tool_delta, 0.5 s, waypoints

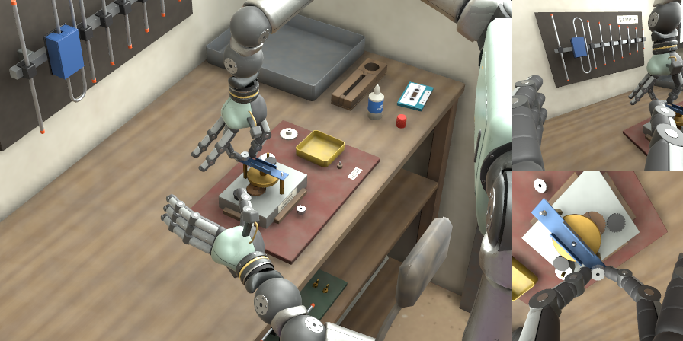R -37 1135 1373, 0 100 0, -94 -1 -35, 13, tips 0 -16 146, 23 99 133, 0 15 148, -23 100 131. L -98 1025 1099, -51 -14 85, 81 24 53, 126, tips 0 76 145, 23 -74 147, 0 -74 147, -23 -74 147. Base. Camera 1249, -1 65 76, 100 1 0

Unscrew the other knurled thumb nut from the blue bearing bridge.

R500500501500500466487t500524488i500491506m500465480r500490508 L500500500 B500500500
